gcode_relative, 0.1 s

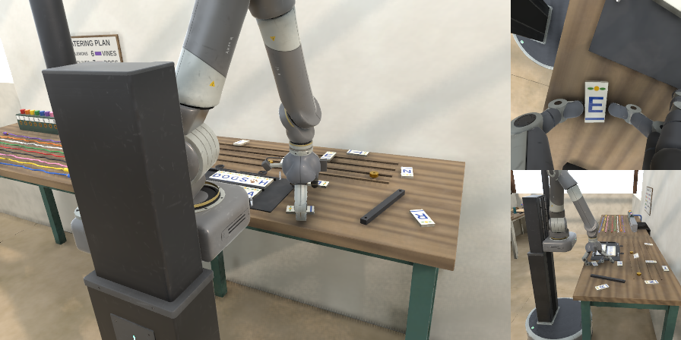R 344 -143 865, 6 2 -100, 94 32 7, 39, tips 0 -32 157, 30 125 157, 0 31 160, -30 124 157. Base. Camera -538 -505 1382, 80 46 -38, 47 -88 -6

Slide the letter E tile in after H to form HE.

G91 G1 X0.0 Y0.0 Z0.0 A0.0 B0.0 C0.0 S34.6
M100 (thumb) 0.0 5.9 -0.6
M100 (middle) 0.0 -5.1 0.1
